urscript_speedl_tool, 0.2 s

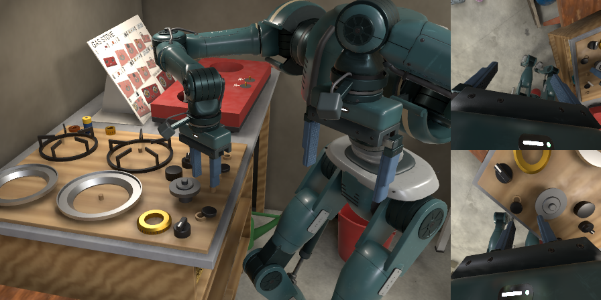R -42 486 766, 0 100 1, -71 0 70, 46. L 168 317 506, 0 100 0, -64 0 77, 110. Base. Camera 586, 0 48 88, 100 0 0

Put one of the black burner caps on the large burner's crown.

speedl(in_tool([0.036, -0.100, 0.133, 0.01, 0.03, 0.30]), a=5) # right
rq_move(149) # right
speedl(in_tool([0.000, 0.000, 0.000, 0.00, 0.00, 0.00]), a=5) # left
rq_move(0) # left
set_base([0.000, 0.000, 0.00])
